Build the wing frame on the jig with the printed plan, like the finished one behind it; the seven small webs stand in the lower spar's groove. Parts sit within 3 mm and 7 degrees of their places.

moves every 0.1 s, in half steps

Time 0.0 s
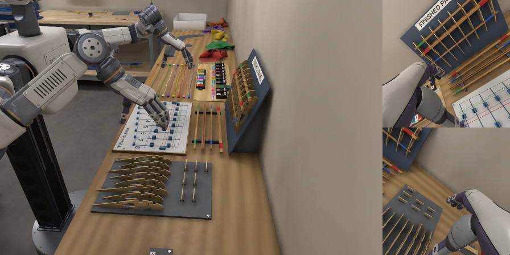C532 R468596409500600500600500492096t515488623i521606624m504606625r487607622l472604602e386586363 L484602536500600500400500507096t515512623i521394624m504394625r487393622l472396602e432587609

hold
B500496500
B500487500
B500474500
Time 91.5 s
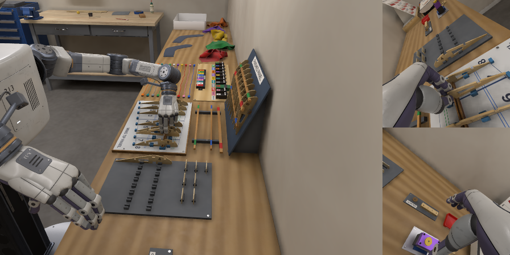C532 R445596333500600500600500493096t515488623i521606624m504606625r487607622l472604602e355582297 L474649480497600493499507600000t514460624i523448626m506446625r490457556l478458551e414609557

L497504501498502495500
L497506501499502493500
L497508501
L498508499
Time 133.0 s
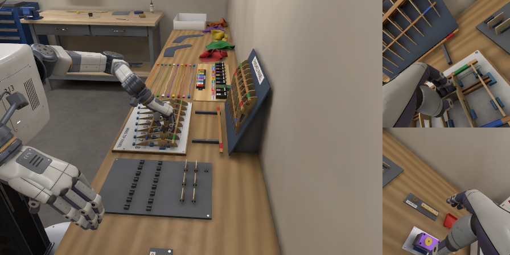C532 R445596333500600500600500493096t515488623i521606624m504606625r487607622l472604602e355582297 L474652486506600497400506502009t515465624i524441626m506441626r490460563l478460556e407609562

L501448498r500500502
L503444488r500500502l500500502
L509450471r500500502
L517470448r500500502l501500502
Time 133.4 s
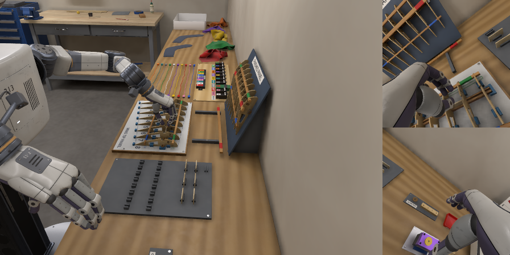C532 R445596333500600499600500493096t515488623i521606624m504606625r487607622l472604602e355582297 L475641482506600497400506502009t515465624i524441626m506441626r490460565l478461558e411607560

L524486428502502501500
L530498410e572512425
L532500400
L532500400
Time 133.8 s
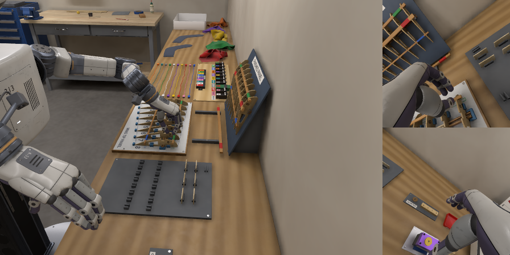C532 R445596333500600499600500493096t515488623i521606624m504606625r487607622l472604602e355583297 L482640463506600498400506503009t515465624i524441626m506441626r490460566l479461559e425609545

L532500400501502498500
L533500399
L532500400502502501500e545496406
L532500400
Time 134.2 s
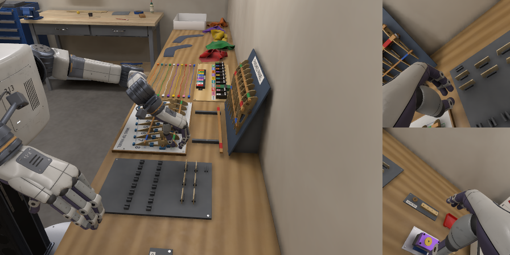C532 R445596333500600499600500493096t515488623i521606624m504606625r487607622l472604602e355582297 L489640441505600499400505505009t515465624i524441626m506441626r490460566l479461559e436611524

L533500399
L533502399501502498500
L533500399
L531500402e514482401
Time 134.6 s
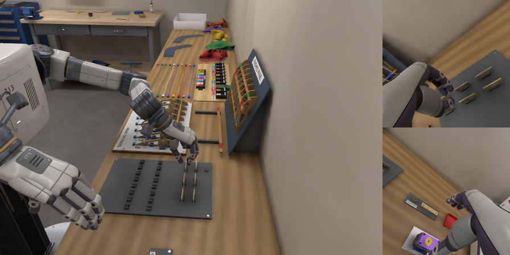C532 R445596333500600499600500493096t515488623i521606624m504606625r487607622l472604602e355582297 L496641420505600500400505506009t515465624i524441626m506441626r490460566l479461559e442609502

L531500402
L528506414500502500500
L522514427e497482424
L516528450e497482454
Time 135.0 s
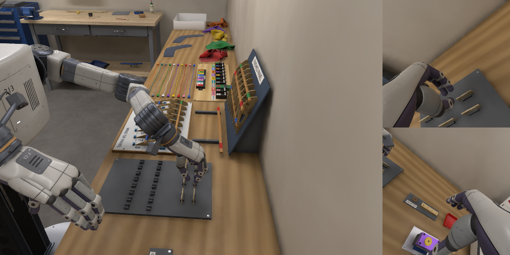C532 R445596333500600499600500493096t515488623i521606624m504606625r487607622l472604602e355583297 L502643402505600500400505507009t515465624i524441626m506441626r490460566l479461559e443605483

L510544474499500497500e498490475
L504544491e499498493
L503532499
L500518500e501500503
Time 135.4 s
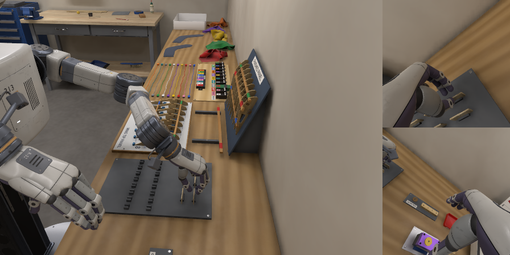C532 R445596333500600499600500493096t515488623i521606624m504606625r487607622l472604602e355582297 L503651400506600500400506507009t515465624i524441626m506441626r490460566l479461559e443604479

hold
hold
hold
L502504501
L502510501e502492501
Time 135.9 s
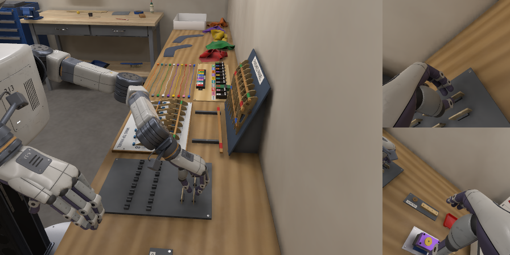C532 R445596333500600500600500493096t515488623i521606624m504606625r487607622l472604602e355582297 L503651400506600500400506507009t515465624i524441626m506441626r490460566l479461559e443604480

L500518500e502492501
L502520501e500496500
L500518500e499504497
L500512500e500500500
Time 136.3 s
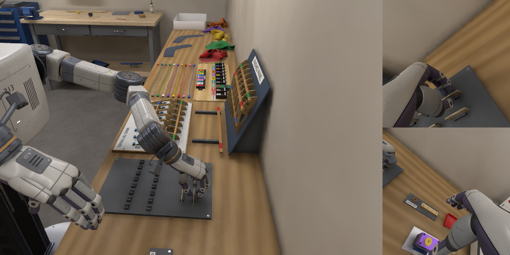C532 R445596333500600500600500493096t515488623i521606624m504606625r487607622l472604602e355582297 L503655400506600500400506507009t515465624i524441626m506441626r490460566l479461559e443603479

L500506500e500502500
hold
hold
hold
Lt500496501i500506500m500506500
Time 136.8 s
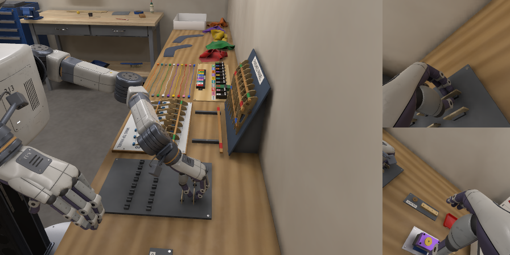C532 R445596333500600500600500493096t515488623i521606624m504606625r487607622l472604602e355583297 L503656400506600500400506507009t515465624i524441626m506441626r490460566l479461559e443603479

hold
Lt500495500i500506499m500506499
Lt500494499i500505499m500504499
Lt501494498i499503499m499504498r500500499
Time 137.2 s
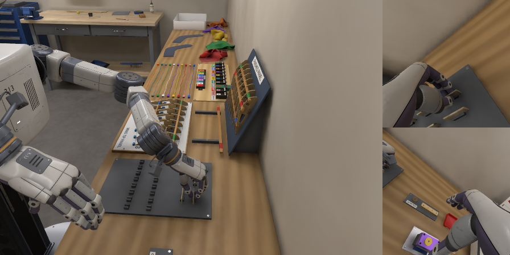C532 R445596333500600500600500493096t515488623i521606624m504606625r487607622l472604602e355583297 L503656400506600500400506507001t515462625i524446625m507446626r490460566l479461559e443603479

Lt502488496i498504498m499505497r500500497l500500498
Lt502484494i498506497m499507496
L500498500t502485494r500500497l501500497
L500492500i499507498r500500497
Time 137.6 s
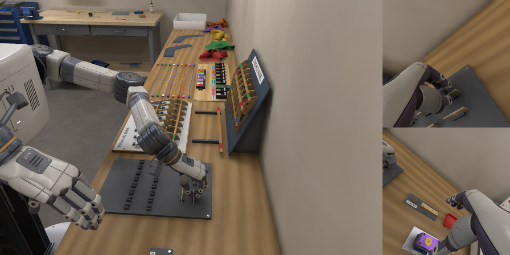C532 R445596333500600500600500493096t515488623i521606624m504606625r487607622l472604602e355583297 L503656400506600500400506507000t515460624i523447625m506447625r490460564l479461557e443603479

L500486500r500500497l501499498
L500472500r500500497l500500498
L500452500
L498442508i498507497r500499497l500500498
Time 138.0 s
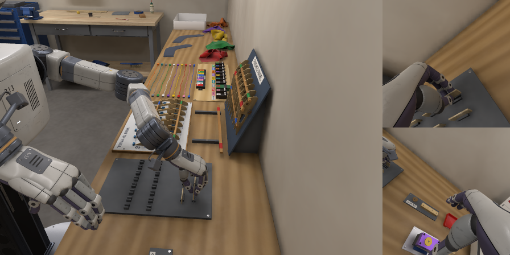C532 R445596333500600500600500493096t515488623i521606624m504606625r487607622l472604602e355583297 L503649400506600499400506507000t515460624i524447625m506447625r490460560l479460554e444601480

L495448520500502500500
L489466539499504502500e509480552
L484484563499506502500r500499498l500499498
L478496587500508500500
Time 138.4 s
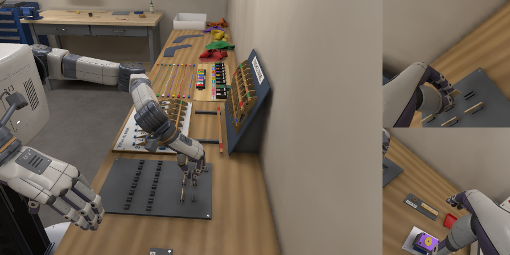C532 R445596332500600500600500493096t515488623i521606624m504606625r487607622l472604602e355582297 L501641408506600499401506509000t515460624i524447625m506447625r490459558l479460552e445597490

L472502599502510501500
L471500603502512501500t501486495r499499499l500499499
L472498606499512502500e479498618
L472500606499512502500e471494616
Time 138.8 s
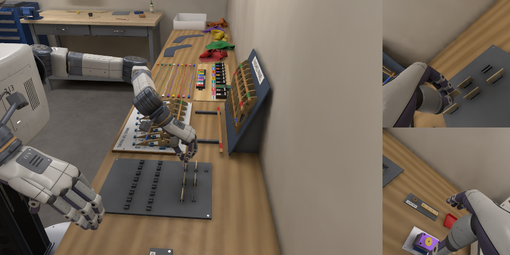C532 R445596333500600500600500493096t515488623i521606624m504606625r487607622l472604602e355582297 L495641430506600499402506517000t514460624i524447625m506447625r490458556l478458551e443598515

L472500606500512500500e463498611
L471502603502512501500e455496609
L472500604501512503500
L472500604499512502500
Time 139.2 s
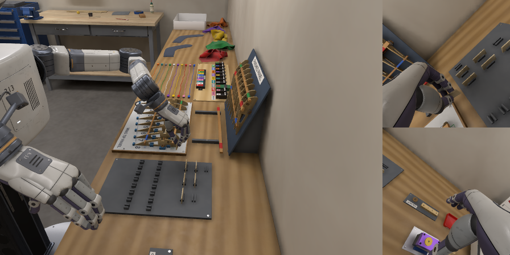C532 R445596333500600500600500493096t515488623i521606624m504606625r487607622l472604602e355582297 L488642452505600499404506526000t514460624i524447625m506447625r490457556l478458551e433597538

L470500605500512500500
L470500605500512500500
L472500606499512502500e420478584
L472498604499510502500
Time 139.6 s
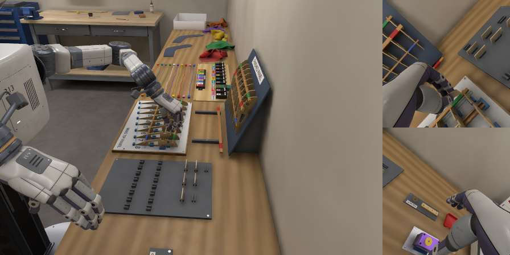C532 R445596333500600500600500493096t515488623i521606624m504606625r487607622l472604602e355583297 L482642475505600498406506534000t514460624i524447625m506447625r490457556l478458551e417595558

L473498602500510500500
L473502593502508501500
L478506578502506501500
L487508553
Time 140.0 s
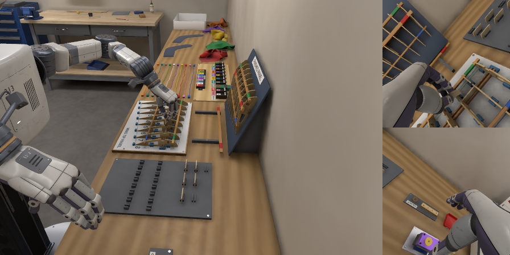C532 R445596333500600500600500493096t515488623i521606624m504606625r487607622l472604602e355583297 L476642494505600498409506540000t514460624i524447625m506447625r490457556l478458551e400592570

L493514530
L497516512
hold
hold
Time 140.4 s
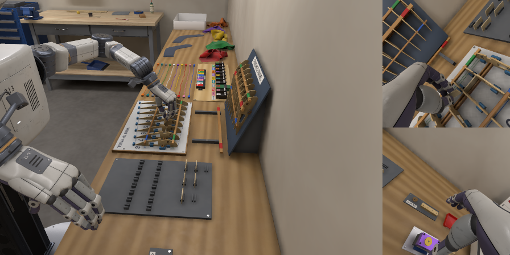C532 R445596333500600500600500493096t515488623i521606624m504606625r487607622l472604602e355583297 L475644498505600498409505540000t514460624i524447625m506447625r490457556l478458551e396591572

hold
L502500501498500499500
L503504499
L502508501498500499500
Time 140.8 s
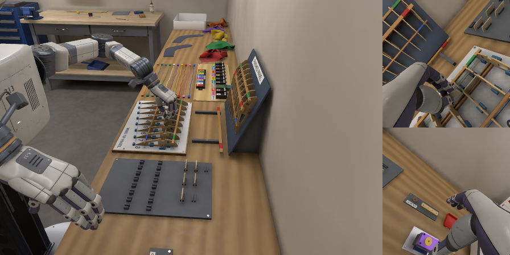C532 R445596333500600500600500493096t515488623i521606624m504606625r487607622l472604602e355583297 L475645498505600497409506540000t514460624i524447625m506447625r490457556l478458551e396592572

L500510500
L500510500
L500510500
L500510500
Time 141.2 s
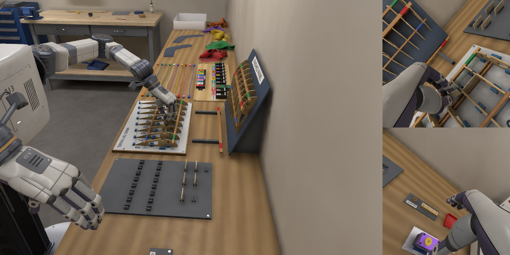C532 R445596333500600500600500493096t515488623i521606624m504606625r487607622l472604602e355583297 L475647498506600497409506540000t514460624i524447625m506447625r490457556l478458551e396592572

L500512500
L500512500500498500500
L500510500499492497500
L500510500500482500500
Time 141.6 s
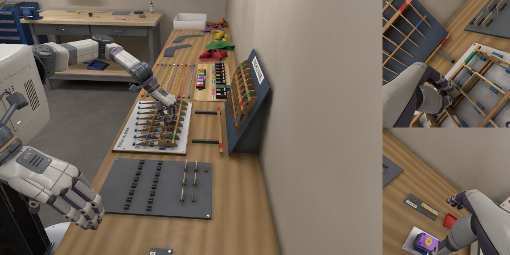C532 R445596333500600500600500493096t515488623i521606624m504606625r487607622l472604602e355583297 L476649498506600497408507538000t514460624i524447625m506447625r490457556l478458551e396593572

L498512499500472500500
L499512497500468500500
L501510498502470501500
L500510500502472501500
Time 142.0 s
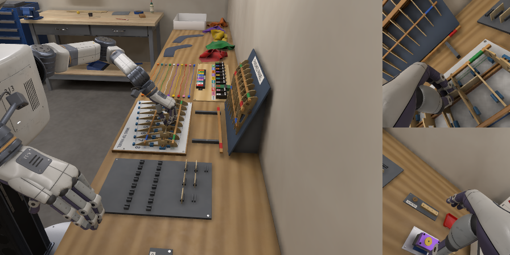C532 R445596333500600500600500493096t515488623i521606624m504606625r487607622l472604602e355583297 L475652498506600499401506515000t514460624i524447625m506447625r490457556l478458551e398595570

L500510500501480498500
L500510500501488498500
L500512500
L500512500
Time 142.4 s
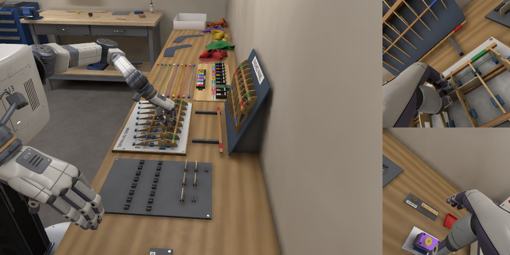C532 R445596333500600500600500493096t515488623i521606624m504606625r487607622l472604602e355583297 L475654498507600499401507507000t514460624i524447625m506447625r490457556l478458551e400597569

Le503494499
hold
hold
hold
